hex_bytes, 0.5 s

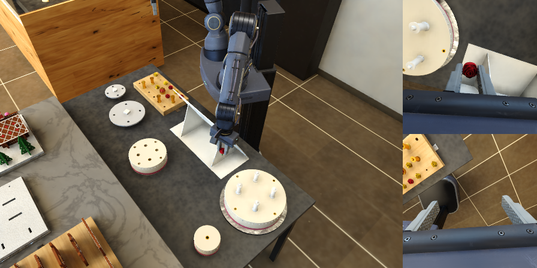R -273 843 1732, 0 100 0, -23 0 97, 110. L 96 1007 804, 0 100 0, -80 0 61, 25. Base. Camera 1235, 0 75 66, 100 0 0

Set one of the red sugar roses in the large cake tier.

7FC7FC7FD8008008000007474579EF800800800D8B800800800
